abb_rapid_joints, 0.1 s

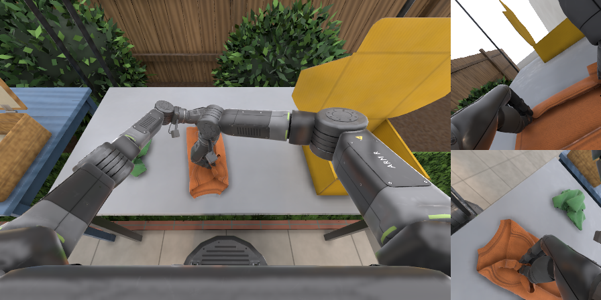R joints 73 7 -95 79 78 -67 -21, 410 55 44, 3 -40 -92, -7 91 -40, 0, tips 14 40 125, 23 50 126, 3 49 127, -13 47 122, -27 49 109. L joints 55 14 -54 35 117 -56 -91, 603 58 28, 12 -42 -90, -25 86 -44, 0, tips 14 -41 124, 22 -51 126, 4 -51 126, -12 -48 122, -27 -49 109. Torso joints 331. Base. Head 0 54. Camera 74 1 631, 57 0 -82, 0 -100 0
T_ROB_R: MoveAbsJ [72.7,7.0,-95.4,79.2,77.7,-66.6,-20.9], vmax, fine, tool0;
T_ROB_R: g_MoveTo 0.0;
T_ROB_R: Set_thumb [14.0,40.1,124.7];
T_ROB_R: Set_index [22.7,49.8,125.6];
T_ROB_R: Set_middle [3.0,49.2,126.6];
T_ROB_R: Set_ring [-12.6,47.0,122.0];
T_ROB_R: Set_little [-27.5,49.2,109.3];
T_ROB_L: MoveAbsJ [55.0,14.5,-53.7,34.6,117.2,-56.1,-90.8], vmax, fine, tool0;
T_ROB_L: g_MoveTo 0.0;
T_ROB_L: Set_thumb [14.0,-41.4,124.3];
T_ROB_L: Set_index [21.6,-51.1,125.9];
T_ROB_L: Set_middle [4.3,-50.8,125.5];
T_ROB_L: Set_ring [-12.3,-47.5,122.0];
T_ROB_L: Set_little [-27.5,-49.0,109.2];
Set_torso [330.7];
Set_base [0.0,0.0,0.0];
Set_head [0.1,54.4];

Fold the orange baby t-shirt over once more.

T_ROB_R: MoveAbsJ [72.4,5.7,-95.9,77.7,77.6,-67.3,-20.7], vmax, fine, tool0;
T_ROB_R: Set_thumb [19.7,73.9,107.7];
T_ROB_R: Set_index [18.7,31.6,116.6];
T_ROB_R: Set_middle [4.7,38.3,120.5];
T_ROB_R: Set_ring [-12.6,47.3,122.0];
T_ROB_R: Set_little [-27.2,49.3,109.3];
T_ROB_L: MoveAbsJ [54.4,14.3,-52.6,33.7,118.0,-56.7,-92.8], vmax, fine, tool0;
T_ROB_L: Set_thumb [19.2,-73.4,107.9];
T_ROB_L: Set_index [18.9,-30.9,117.0];
T_ROB_L: Set_middle [4.9,-41.1,120.5];
T_ROB_L: Set_ring [-12.3,-47.4,122.0];
T_ROB_L: Set_little [-27.1,-49.3,109.1];
Set_base [0.2,0.0,0.0];
Set_head [0.1,54.3];
